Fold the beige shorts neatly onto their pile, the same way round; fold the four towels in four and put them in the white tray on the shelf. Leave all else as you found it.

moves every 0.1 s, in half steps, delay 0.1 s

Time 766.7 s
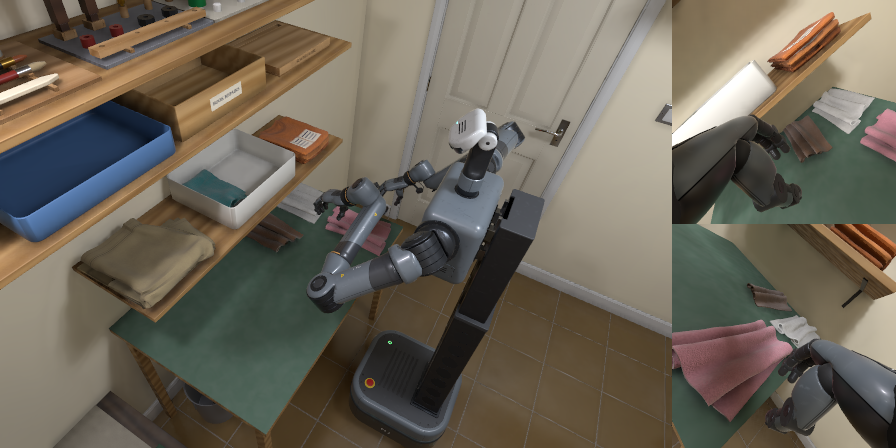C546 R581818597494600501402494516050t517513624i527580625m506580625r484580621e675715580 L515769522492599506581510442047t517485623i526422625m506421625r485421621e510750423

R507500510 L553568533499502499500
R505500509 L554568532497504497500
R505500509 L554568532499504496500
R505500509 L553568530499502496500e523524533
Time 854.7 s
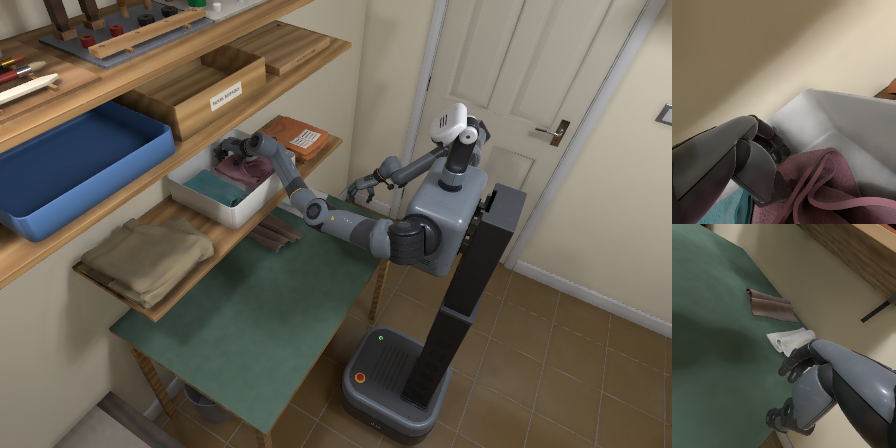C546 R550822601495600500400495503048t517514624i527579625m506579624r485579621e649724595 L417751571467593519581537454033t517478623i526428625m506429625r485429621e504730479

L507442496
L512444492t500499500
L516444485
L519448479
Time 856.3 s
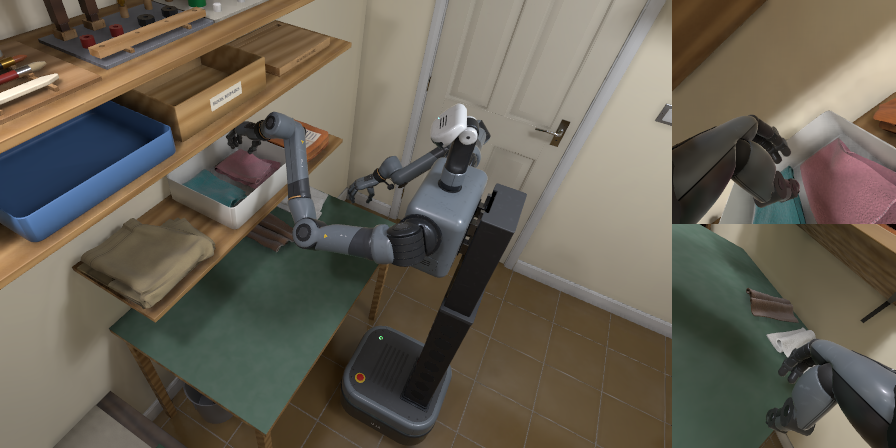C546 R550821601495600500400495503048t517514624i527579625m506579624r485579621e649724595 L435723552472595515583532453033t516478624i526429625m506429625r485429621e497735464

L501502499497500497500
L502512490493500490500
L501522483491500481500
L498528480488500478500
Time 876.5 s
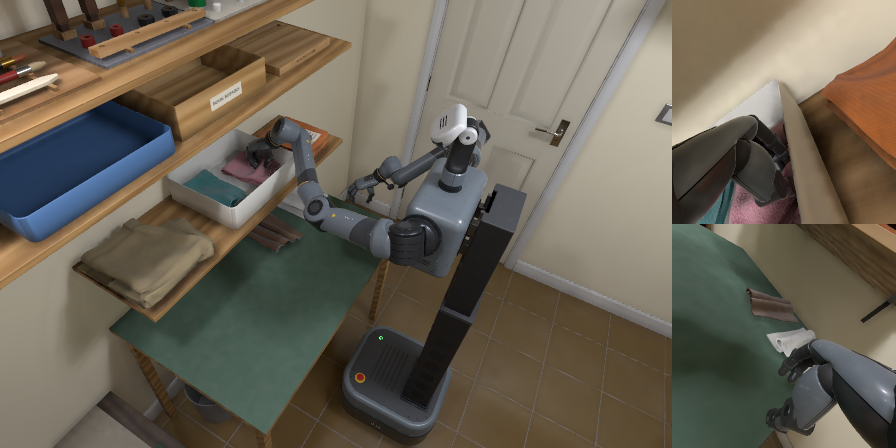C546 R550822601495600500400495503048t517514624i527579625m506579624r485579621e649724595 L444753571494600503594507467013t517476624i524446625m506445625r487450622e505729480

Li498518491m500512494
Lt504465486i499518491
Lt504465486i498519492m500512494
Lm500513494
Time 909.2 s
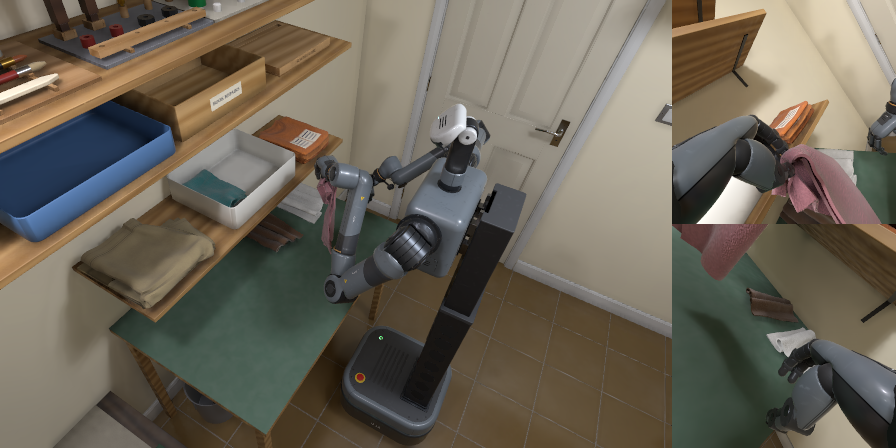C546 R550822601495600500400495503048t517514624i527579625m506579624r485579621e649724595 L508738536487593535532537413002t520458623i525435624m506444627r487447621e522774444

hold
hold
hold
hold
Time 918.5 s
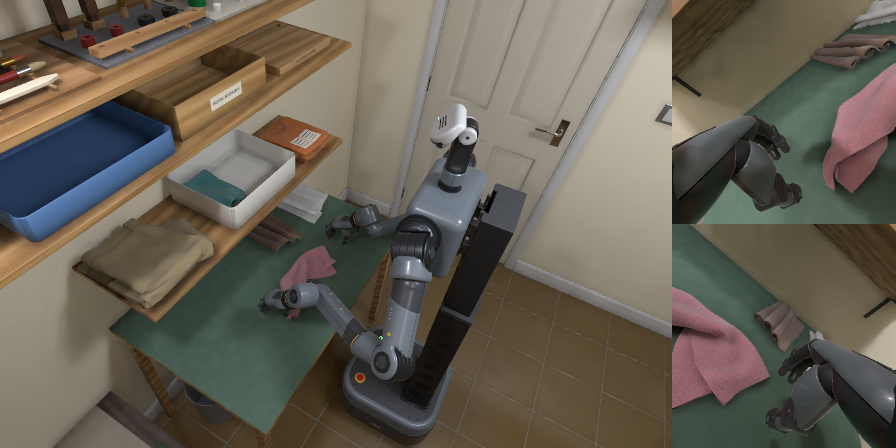C546 R523826544495600503413495549048t517514624i527579625m506579624r485579621e633779559 L471823453497600502587503451046t517485623i526422625m506422625r485422621e554759376

R481512463500520500500
R480516461500522500500
R484520466500524500500
R487522471500524500500
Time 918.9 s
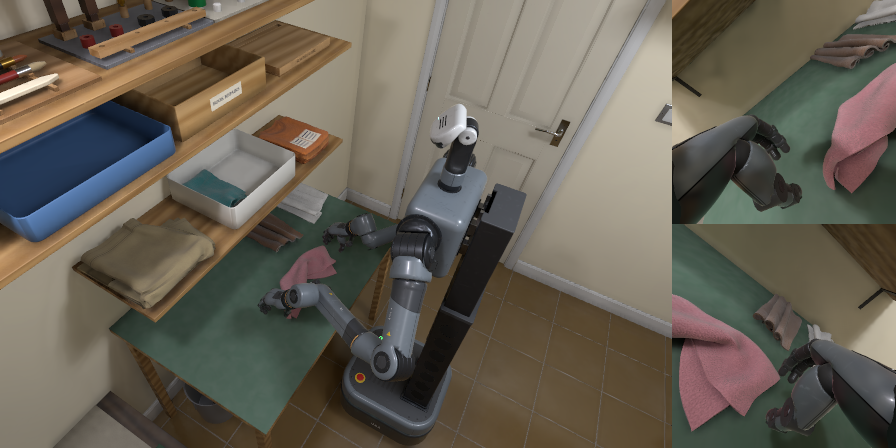C546 R520829536496600503421495561048t517514624i527579625m506579624r485579621e628783550 L471823453497600502587503451046t517485623i526422625m506422625r485422621e554759376

R489524477500518500500
R489528483500512500500
R492534486500508500500
R493540490500506500500e486502494
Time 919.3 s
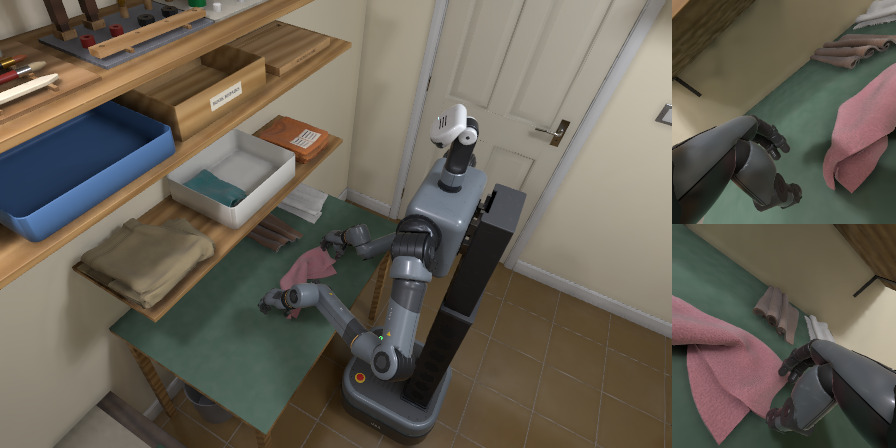C546 R517835532497600504430495571048t517514624i527579625m506579624r485579621e623786542 L471823453497600502587503451046t517485623i526422625m506422625r485422621e554759376

R497534494500504500500
R499516499
hold
hold
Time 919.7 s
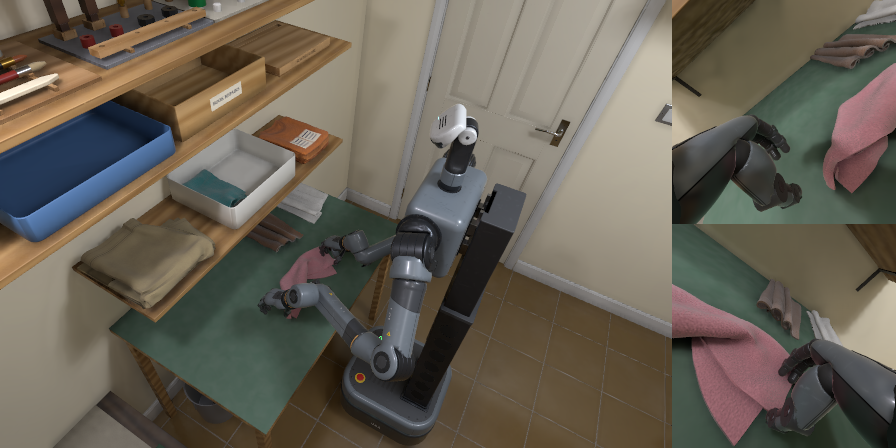C546 R517840531497600504431495573048t517514624i527579625m506579624r485579621e620786541 L471823453497600502587503451046t517485623i526422625m506422625r485422621e554759376

hold
R500502500
R500504500
R500504500
R500506500
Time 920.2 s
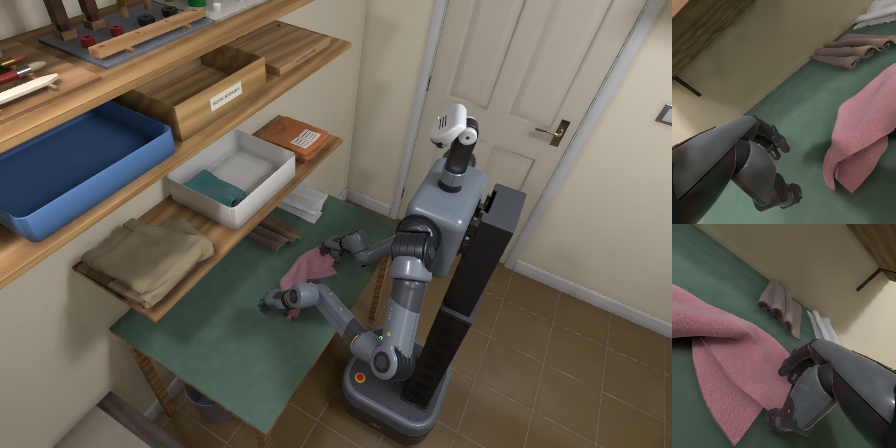C546 R517841531497600504431495573048t517514624i527579625m506579624r485579621e620786541 L471823453497600502587503451046t517485623i526422625m506422625r485422621e554759376

R500506500
R500506500i500499500
R500506500
hold
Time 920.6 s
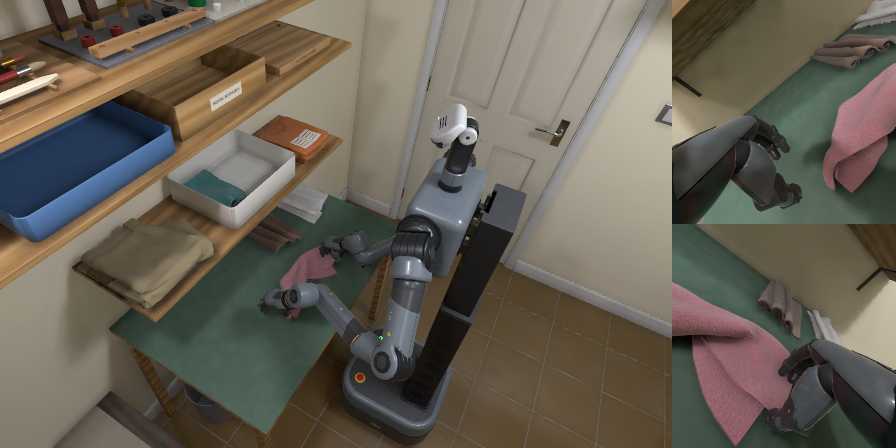C546 R517842531496600504431495573048t517514624i526579625m506579624r485579621e620786541 L471823453497600502587503451046t517485623i526422625m506422625r485422621e554759376

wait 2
Rt500505500i500495500m500495500r500495500
R500506500
Rt500505500r500495500
Rt500504500i500495500m500495500r500495500
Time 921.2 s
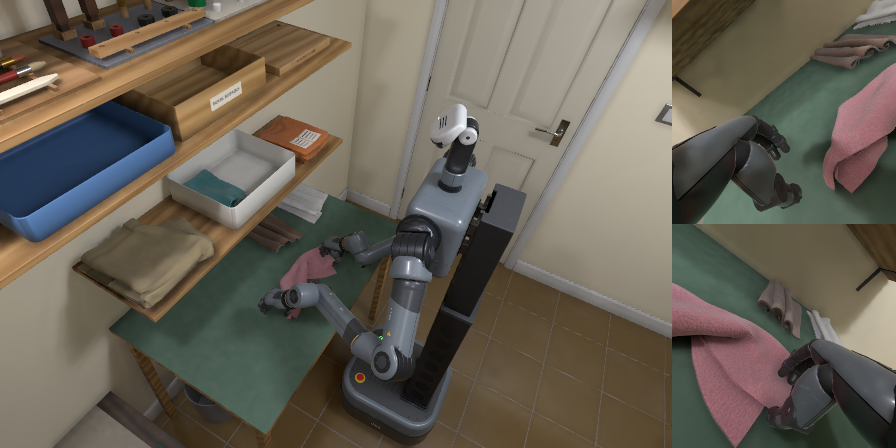C546 R516842531496600504432494573042t517518624i526577625m506576624r485575621e620786541 L471823453497600502587503451046t517485623i526422625m506422625r485422621e554759376

Rt500504500r500495500
Rt500504500i500495500m500495500r500495500
Rt500504500i499494500m500495500r500495500
Rt500504500i500499500m500495500r500495500
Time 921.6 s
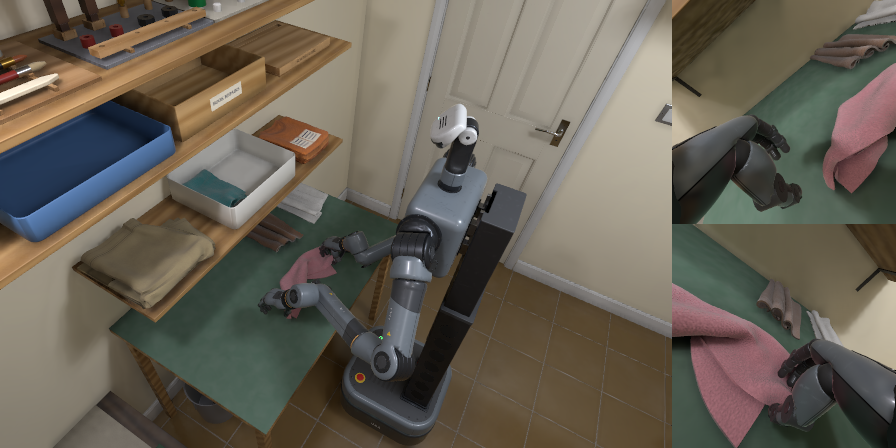C546 R516842531496600504432494573036t517522624i526576625m506572625r485570621e620786541 L471823453497600502587503451046t517485623i526422625m506422625r485422621e554759376

R503506497499500499500t500504500m500495500r500495500
Rt500504500m500495500r500495500
Rt500505500m500494500r500495500
Rm500494500r500495500
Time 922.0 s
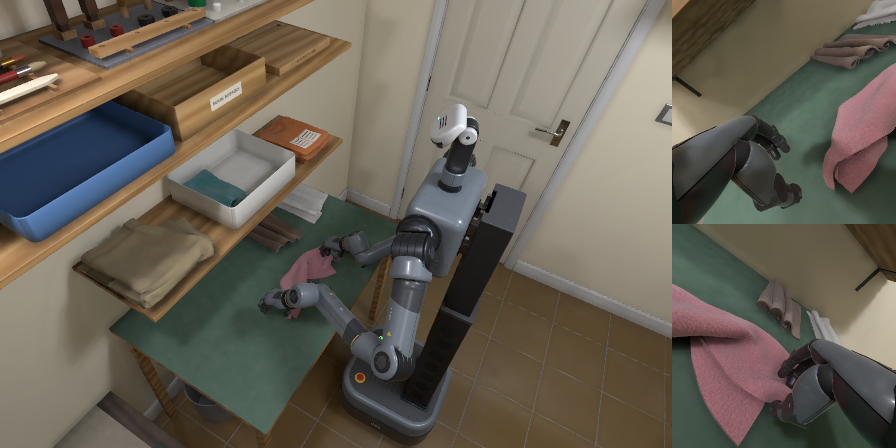C546 R516842531496600504432494573030t517526624i526577625m506569625r486564621e620786541 L471823453497600502587503451046t517485623i526422625m506422625r485422621e554759376

Rt500504500m500498499r500495500
Rt500505500r500495500
Rr500495500
Rt500505500r500495500
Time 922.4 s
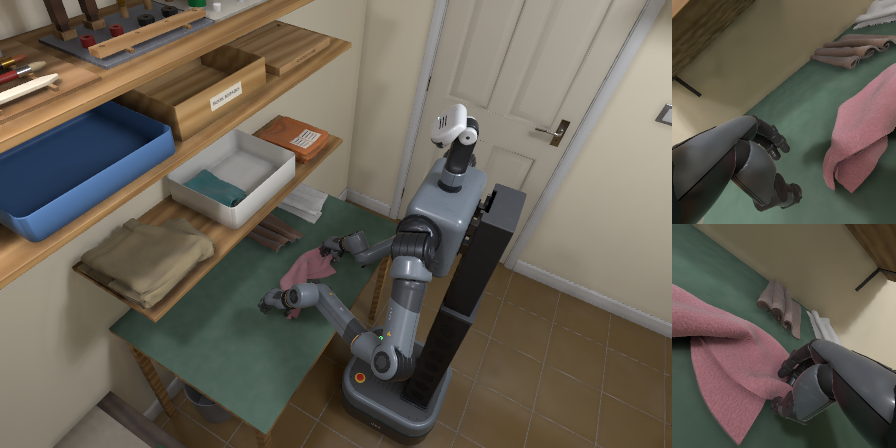C546 R516842531496600504432494573025t517531624i526576625m506569625r486558621e620786541 L471823453497600502587503451046t517485623i526422625m506422625r485422621e554759376

Rt500505500r500495500
Rt500505500m500499500r500495500
Rt500505500r500495500
Rt500505500r500495500
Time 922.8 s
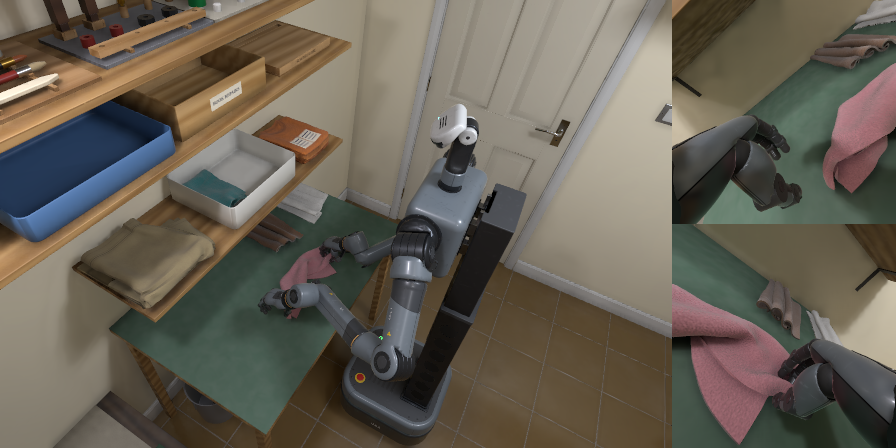C546 R516842531496600504432494573020t517536624i526577625m506569625r487552621e620786541 L471823453497600502587503451046t517485623i526422625m506422625r485422621e554759376

Rt500505500
Rt500506500
Rt500506500
Rt501507498i500496500m500496499r499512500
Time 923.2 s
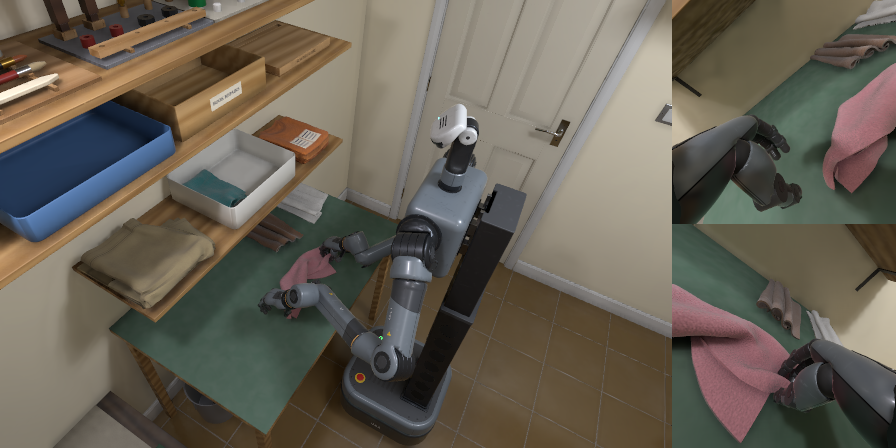C546 R517842531496600504432494573015t517542624i526577625m506569625r487548621e620786541 L471823453497600502587503451046t517485623i526422625m506422625r485422621e554759376

Rt502519492i499488498m500492498r498517500
Rt504529485i498480496m500488496
Rt504528484i498480495m500488496
hold
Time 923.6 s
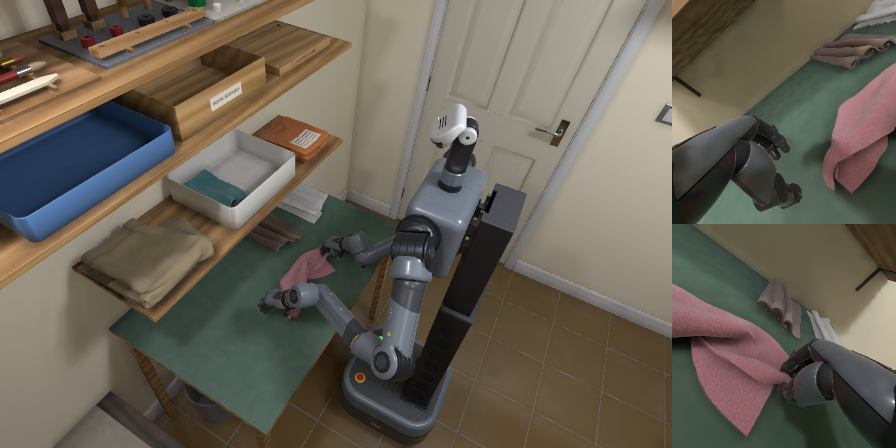C546 R516842531496600504432494573002t517552621i526571624m506568625r486563621e620786541 L471823453497600502587503451046t517485623i526422625m506422625r485422621e554759376

hold
Rm500487496
R504508499
hold
R503506497
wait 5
R503488500499496499500
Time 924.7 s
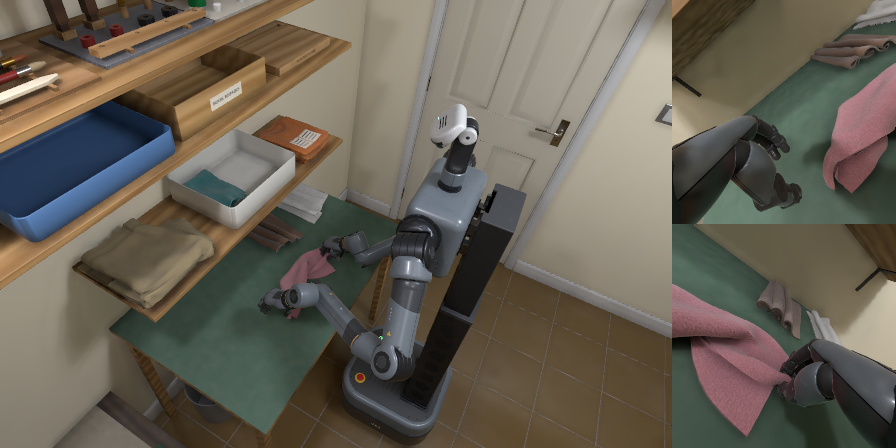C546 R516842531496600504432494573001t517552621i526570624m506568625r486564621e620786541 L471823453497600502587503451046t517485623i526422625m506422625r485422621e554759376

R507476502497492497500
R507470504499490499500
R505468509499490499500r500499500
R507470513499488499500
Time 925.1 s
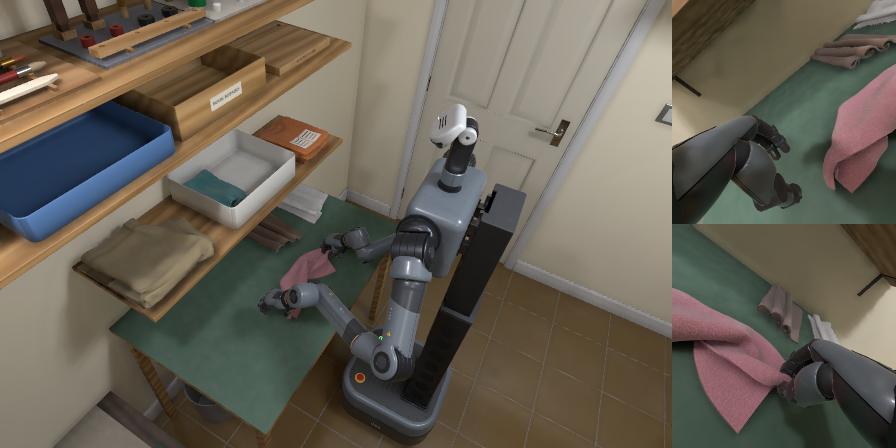C546 R517837531496600503428495569000t517552621i526570624m506568625r486564621e622786542 L471823453497600502587503451046t517485623i526422625m506422625r485422621e554759376

R508472517500488500500
R506472521500488500500
R506474524500488500500
R509478530500486500500
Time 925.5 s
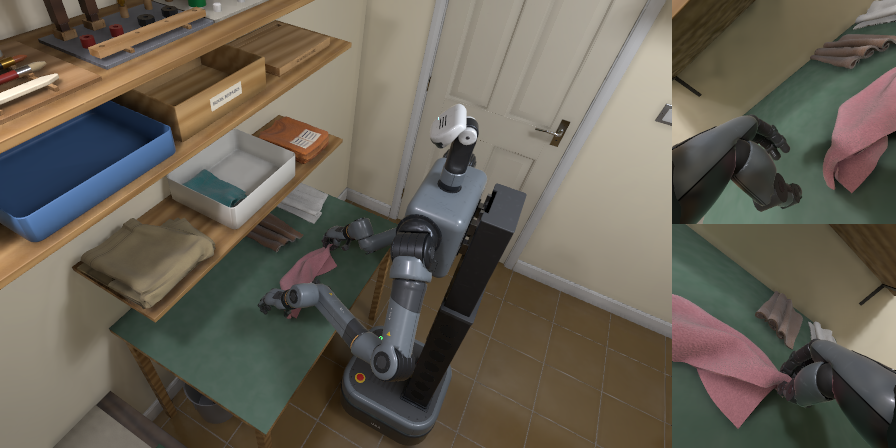C546 R519830535496600503422496562000t518552621i526570624m506568625r486564621e625784547 L471823453497600502587503451046t517485623i526422625m506422625r485422621e554759376

R509480530500488500500
R506488519
R503496506500498500500
hold
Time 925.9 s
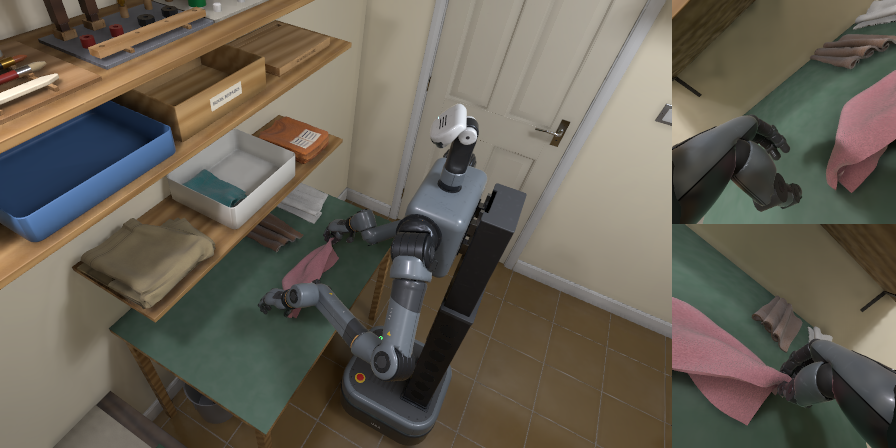C546 R520827540496600502418496557000t518552621i526570624m506568625r486564621e629782552 L471823453497600502587503451046t517485623i526422625m506422625r485422621e554759376

hold
hold
hold
hold
R509496522500496500500e513490523
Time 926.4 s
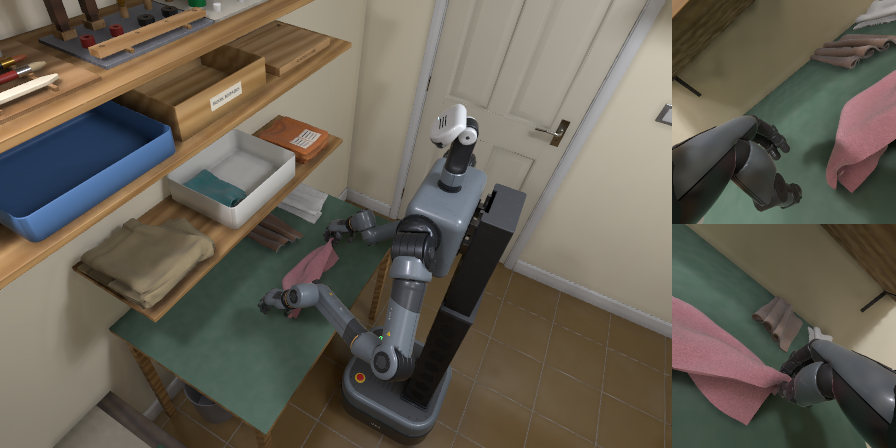C546 R520827540496600502418496557000t518552621i526570624m506568625r486564621e629782552 L471823453497600502587503451046t517485623i526422625m506422625r485422621e554759376

R520492542500492500500
R527490552500490500500
R527492552500490500500
R525492550500490500500
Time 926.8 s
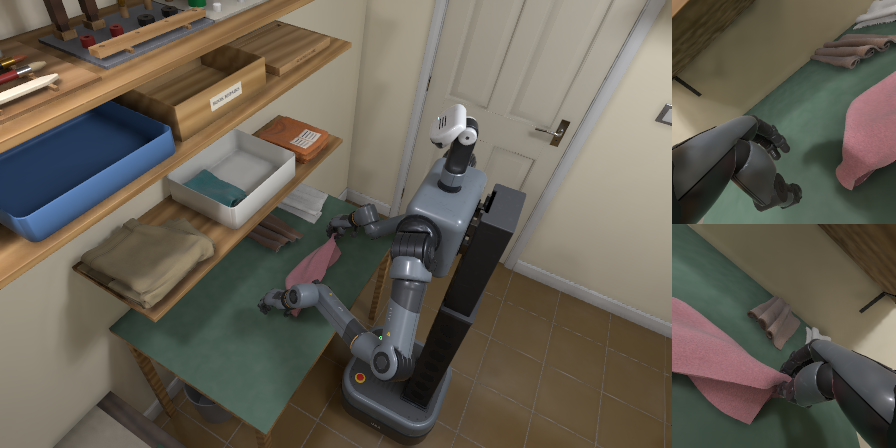C546 R524826547496600502415495553000t518552621i526570624m506568625r486564621e634779558 L471823453497600502587503451046t517485623i526422625m506422625r485422621e554759376

R524490549500492500500
R524490549500492500500
R525490550500490500500e531464539
R525490550500490500500e531460539
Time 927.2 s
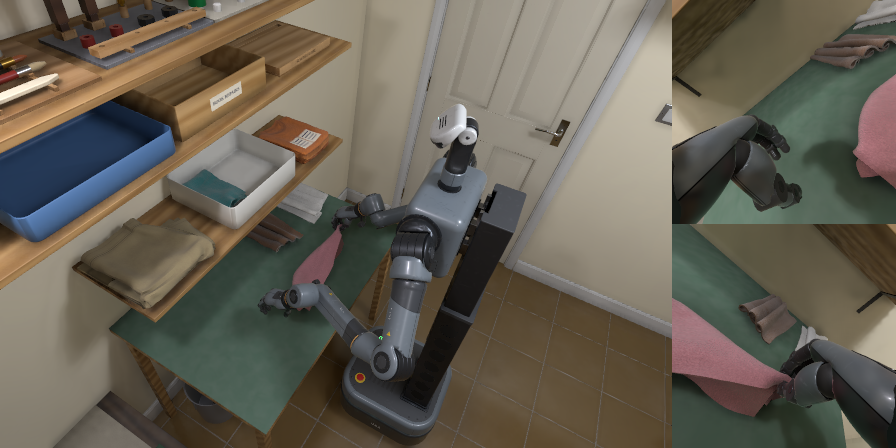C546 R529824558496600502412495547000t518552621i526570624m506568625r486564621e641773565 L471823453497600502587503451046t517485623i526422625m506422625r485422621e554759376

R524492546500492500500e527462532
R515494527
hold
hold
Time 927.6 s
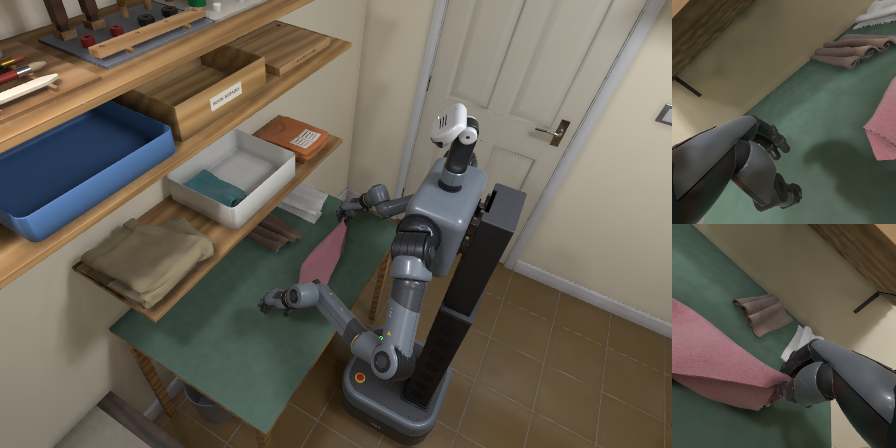C546 R534823567496600502409495542000t518552621i526570624m506568625r486564621e646766571 L471823453497600502587503451046t517485623i526422625m506422625r485422621e554759376

hold
hold
hold
hold
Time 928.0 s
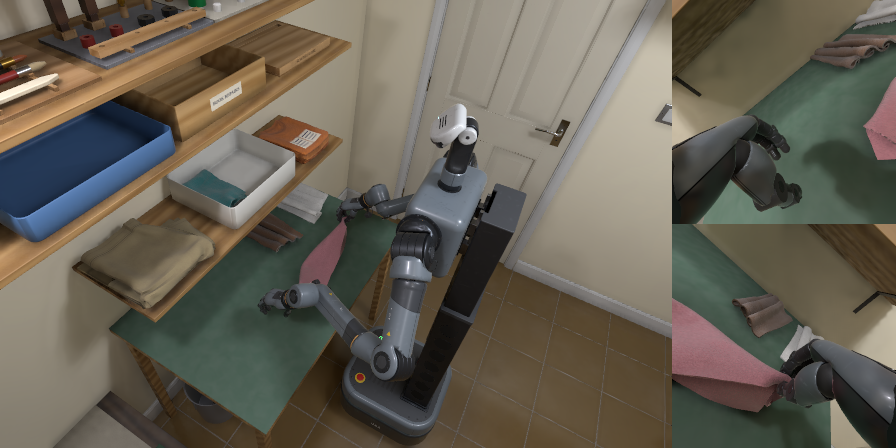C546 R533822567496600502409495542000t518552621i526570624m506568625r486564621e646766571 L471823453497600502587503451046t517485623i526422625m506422625r485422621e554759376

L522500518500498500500
L544502538500496500500
R501500501 L554506546500496500500
R501500501501498501500 L552508547500496500500
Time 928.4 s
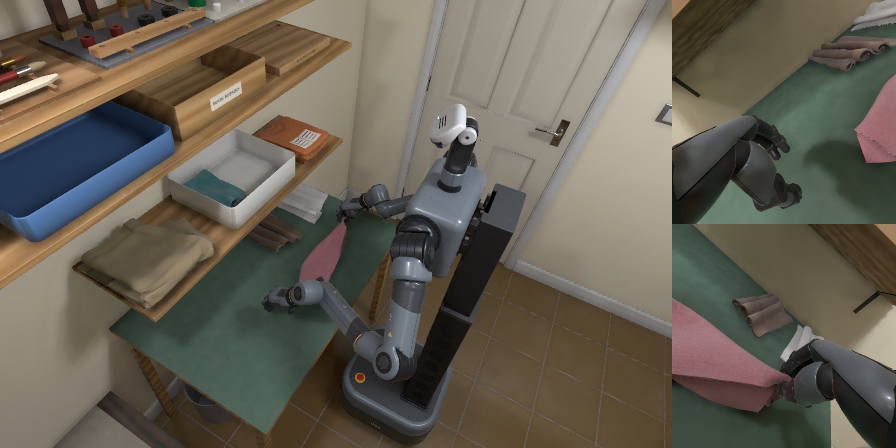C546 R533822567496600502409495542000t518552621i526570624m506568625r486564621e646766571 L475823457497600502588503452046t517485623i526422625m506422625r485422621e557762378

L551512546500496500500
R500500500500500500500 L547514544501496501500
L547516544500496500500
L545518545500496500500
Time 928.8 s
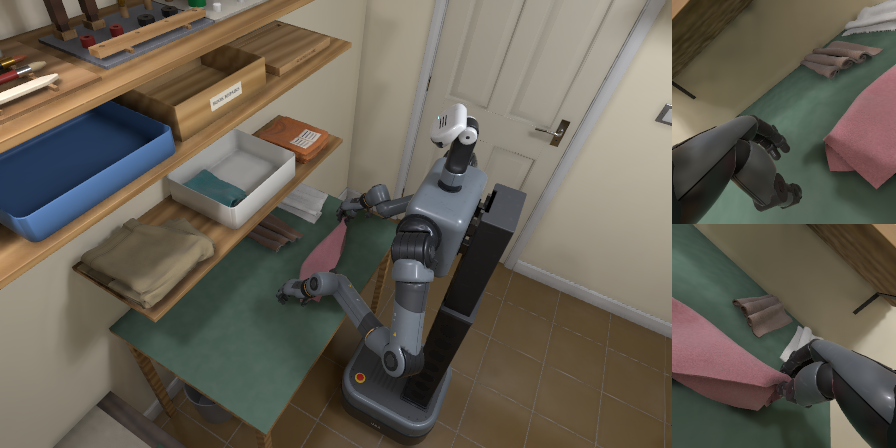C546 R534823567495600502409495541000t518552621i526570624m506568625r486564621e647766571 L486825467497600502589504455046t517485623i526422625m506422625r485422621e564768384

L545520548500496500500
L545522548500496500500
L544526547
L540532542500498500500e517518530
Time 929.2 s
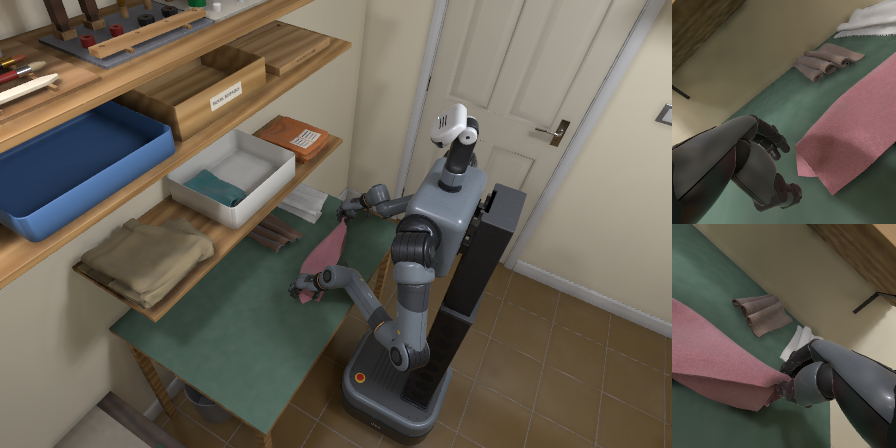C546 R534823567495600502409495541000t518552621i526570624m506568625r486564621e647766571 L496830477497600501590504457046t517485623i526422625m506422625r485422621e570774392

L527544532
L513550520
L507536510501500499500
hold
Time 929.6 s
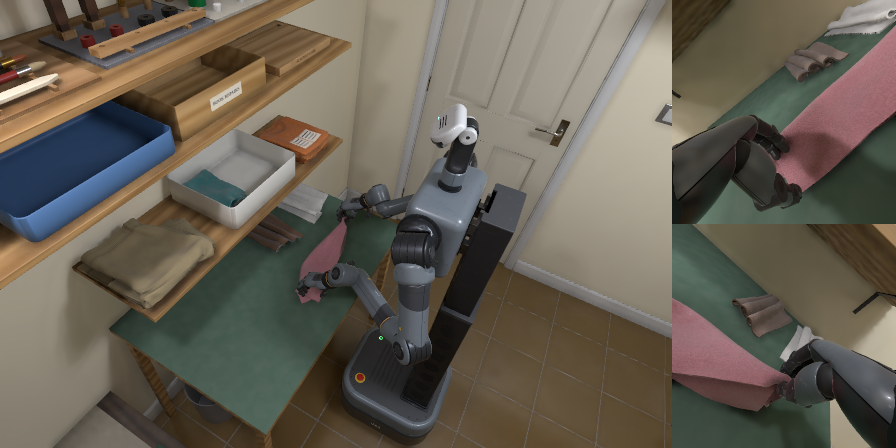C546 R534822567495600502409495541000t518552621i526570624m506568625r486564621e647766571 L502839485496600501591504458046t517485623i526422625m506422625r485422621e573778399

Lm500499500
hold
Li500499500
hold
Lm500498501
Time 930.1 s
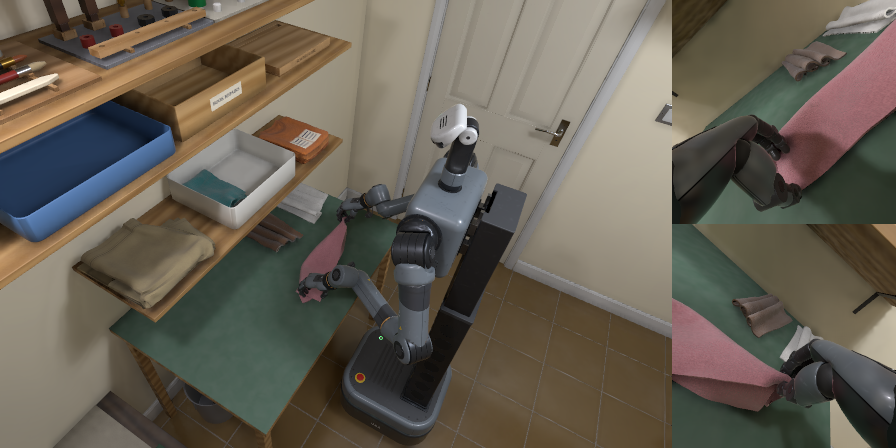C546 R534822567495600502409495541000t518552621i526570624m506568625r486564621e647766571 L503840485497600502591504458045t517484623i526423625m506423624r485422621e573778399

Li500498500
Lm500497501
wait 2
L500502497
L506502495
L510504490
L513504491
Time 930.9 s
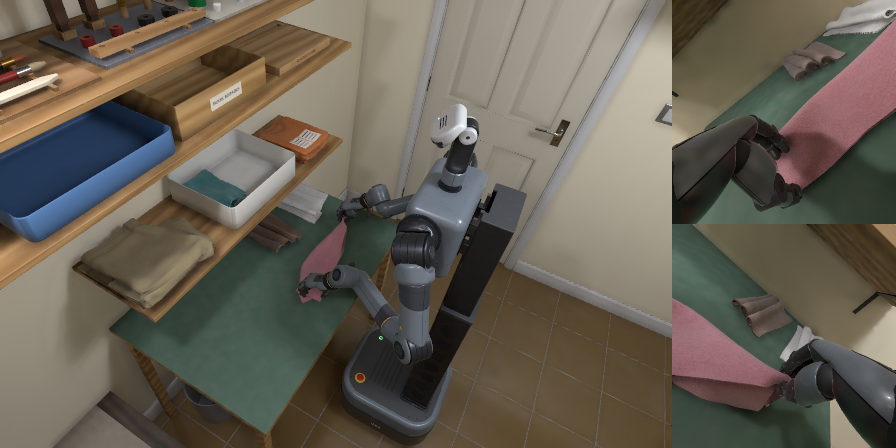C546 R534822567495600502409495541000t518552621i526570624m506568625r486564621e647766571 L503840485497600502591504458046t517484623i526422625m506422625r485422621e574778399

L513502493i500499500
L513500493
L514502492m500501499
L514504492i500501500
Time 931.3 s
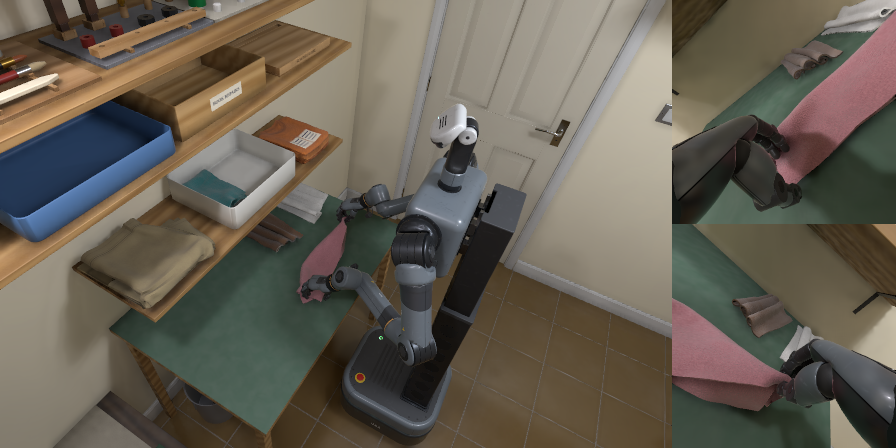C546 R534822567495600502409495541000t518552621i526570624m506568625r486564621e647766571 L506840483497600502591504458048t517484623i526421625m506420625r485422621e576777397

L513504493m500502500
L513504493m500501500
L514504495i500501500
L514504495
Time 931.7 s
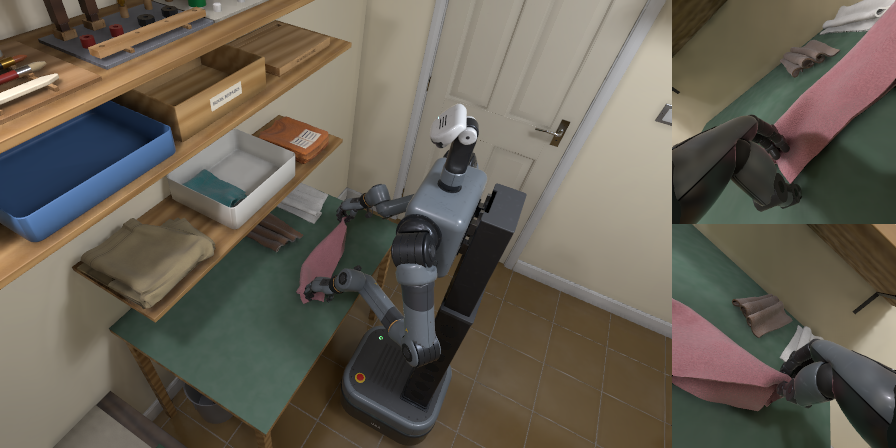C546 R534822567495600502409495541000t518552621i526570624m506568625r486564621e647766571 L509841482497600502591504458047t517484623i526421625m506421625r485422621e579775396

L513504493
L507502496i500501500
hold
L500500500i500501500
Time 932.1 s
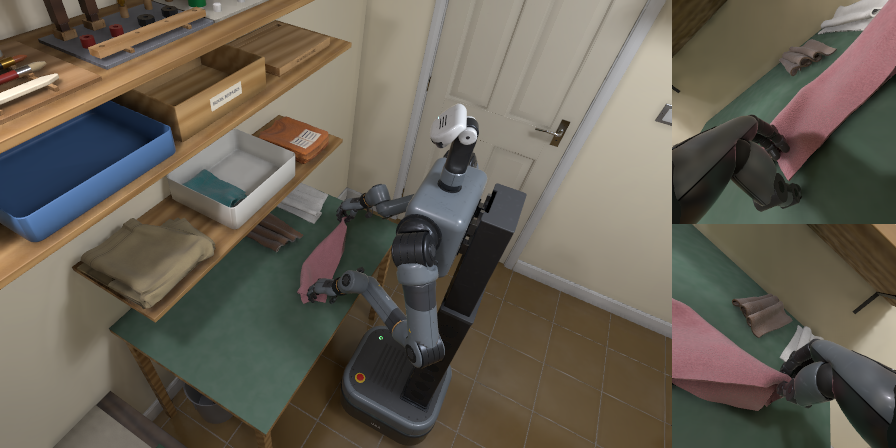C546 R534822567495600502409495541000t518552621i526570624m506568625r486564621e647766571 L511842481497600502591504458046t517484623i526421625m506422624r485422621e581774395

Li500501500
L500498500
L500492503501496501500i500501500
L500488503501492504500
L500490506500490503500
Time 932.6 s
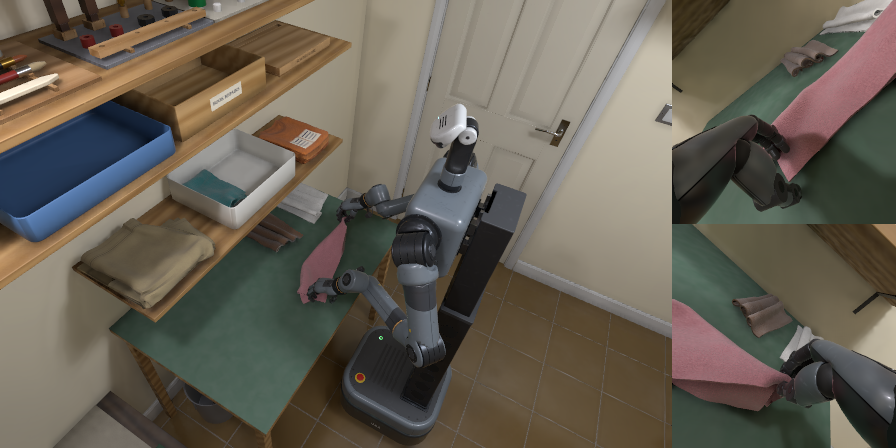C546 R534822567495600502409495541000t518552621i526570624m506568625r486564621e647766571 L511841481496600502592504460046t517484623i526422625m506422624r485422621e581774396

L500496508500490503500
L500502511501490504500i500499500
L500506511500490503500
hold
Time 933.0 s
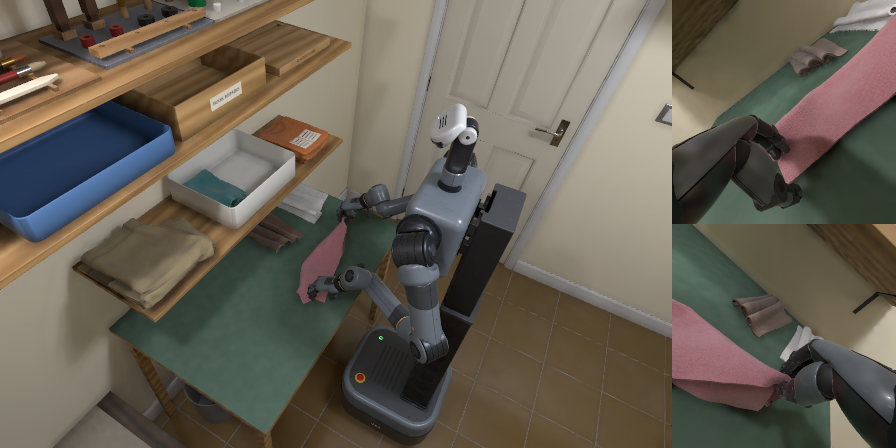C546 R534823567495600502409495541000t518552621i526570624m506568625r486564621e647766571 L511840483493600502594507467046t517484623i526422625m506422624r485422621e584776399

hold
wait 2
L500502500
L500506500
L499506501
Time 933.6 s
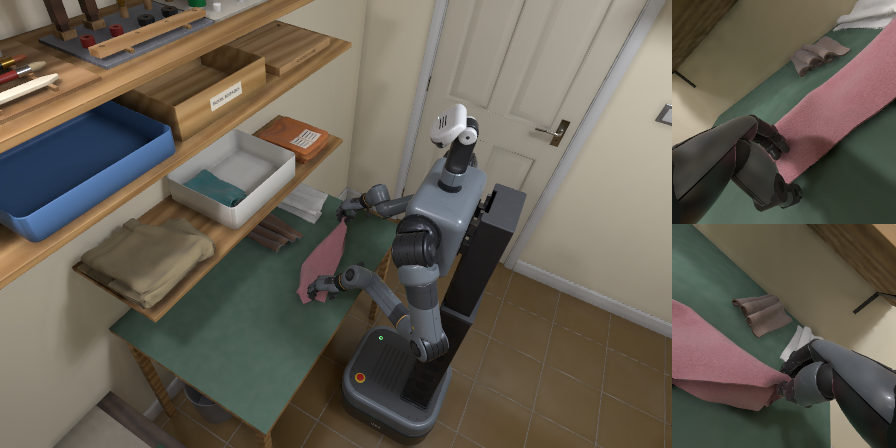C546 R534822567495600502409495541000t518552621i526570624m506568625r486564621e647766571 L511841484493600502595507468046t517484623i526422625m506422624r485422621e585776401

L499506501
L500506500
L500506500
L500506500
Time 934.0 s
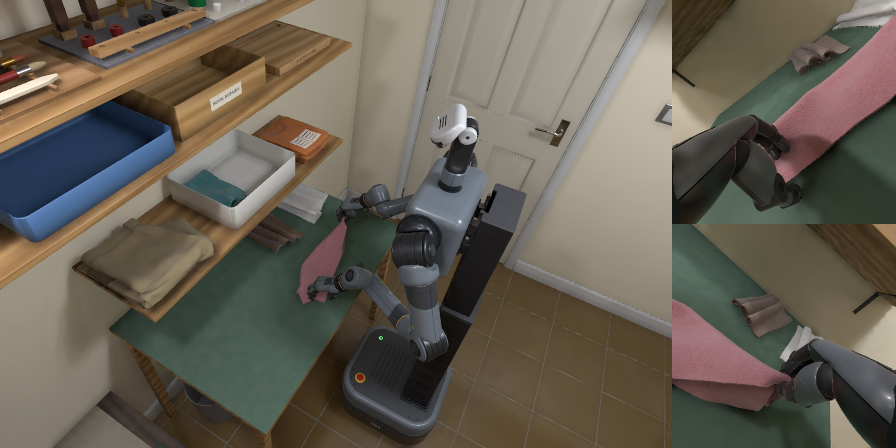C546 R534822567495600502409495541000t518552621i526570624m506568625r486564621e647766571 L511842484493600502595507469046t517484623i526422625m506422624r485422621e585777402

L500506500
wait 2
Lt500496500i500504500m500503500r500504500
Lt500495500i500505500m500504500r500505500
Lm500504500r500505500
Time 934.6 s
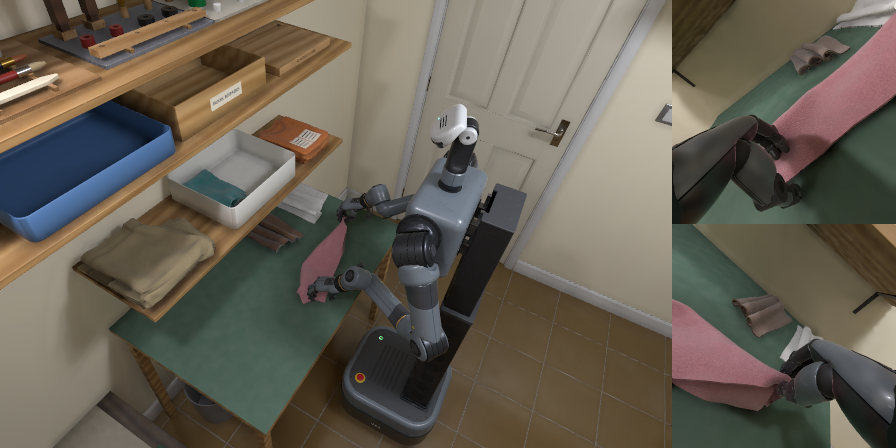C546 R534822567495600502409495541000t518552621i526570624m506568625r486564621e647766571 L511842484493600502595507469046t517484623i526422625m506422624r485423621e585777402

Lt500495500i500505500m500504500r500505500
Lt500495500i500505500m500504500r500505500
L499506499500500500500i500505500m500504500r500505500
Lt500495500i499506500m500504500r500505500
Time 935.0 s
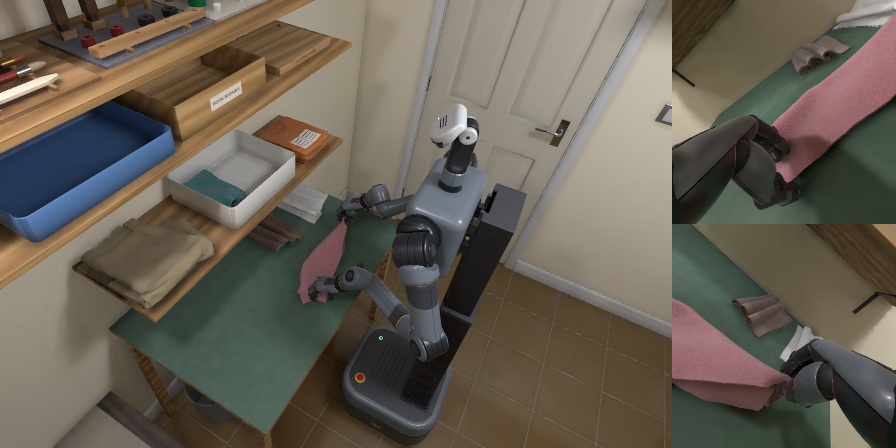C546 R534822567495600502409495541000t518552621i526570624m506568625r486564621e647766571 L511842484493600502595507469038t517482624i526426625m506427624r485429621e585777402

Lt500494500i499506500m500504501r500505500
L501506499i499506500m500504501r500505500
Lt500493499i499507499m500505500r500505500
Lt501493499i499507499m500506499r500505500
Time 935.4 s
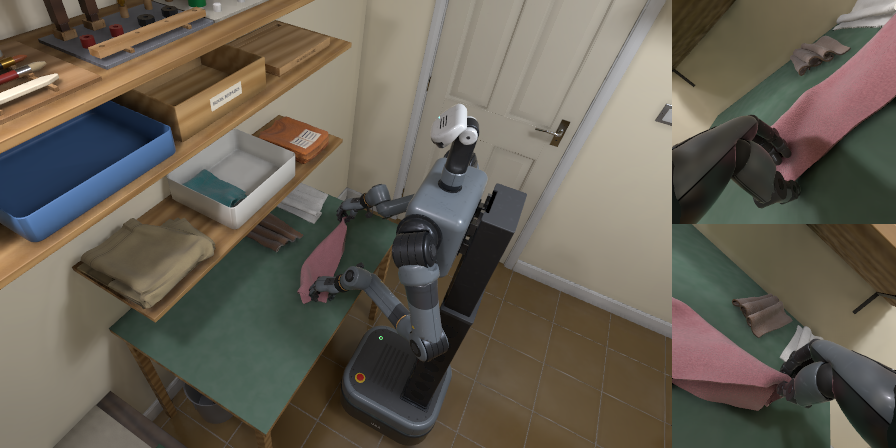C546 R534822567495600502409495541000t518552621i526570624m506568625r486564621e647766571 L511842484493600502595507469032t516480624i525432625m506432625r486435621e585777402

Lt501492499i499506499m500506499r500505500
L499504499i500505500m500506500r500505500
Li500504500m500505500r500505500
L499504499t500495500i500504500m500505500r500505500
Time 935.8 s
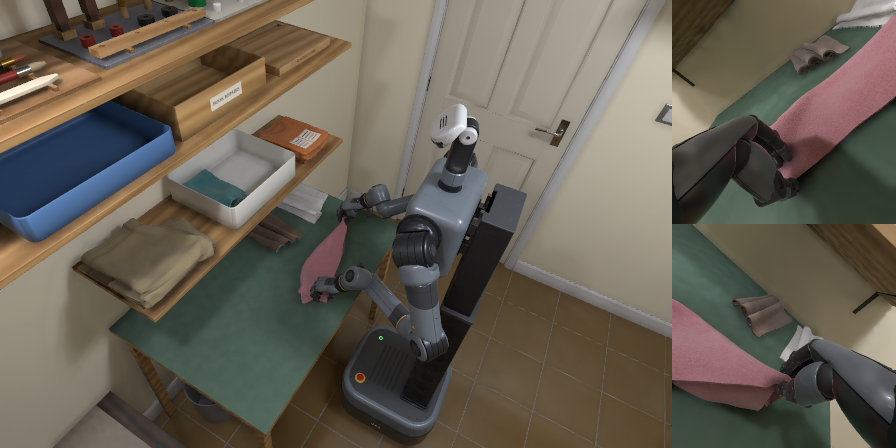C546 R534822567495600502409495541000t518552621i526570624m506568625r486564621e647766571 L511842484493600502595507469021t517475623i525439624m506437625r486441621e585777402

L499506499t500496500i500505500m500506499r500505500
L501506499t500496500i500505500m500506499r500506500
Lt500495500i500505500m500506499r501506500
Lt500494500i499506500m500506500r500505500
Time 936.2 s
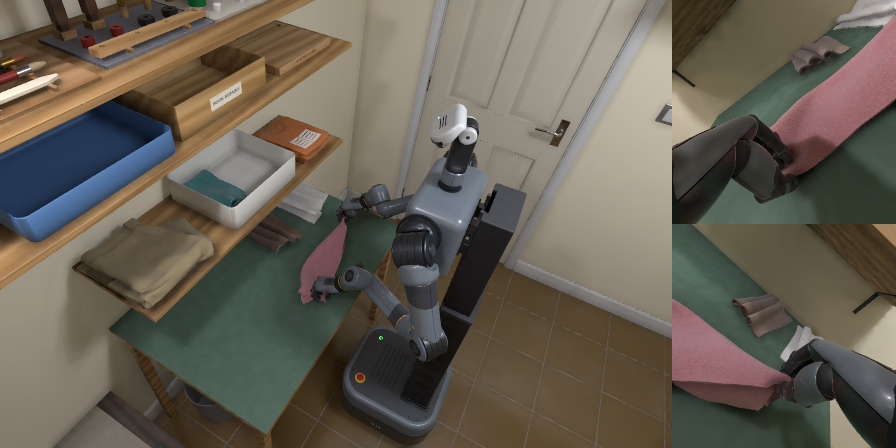C546 R534822567495600502409495541000t518552621i526570624m506568625r486564621e647766571 L511842484493600502595508469013t517471624i524443625m506442625r487447621e585777402

Lt500494500i499507500m500506500
Lt500493500i499508499m500506500
Lt500494500m500501499
Lt500492499
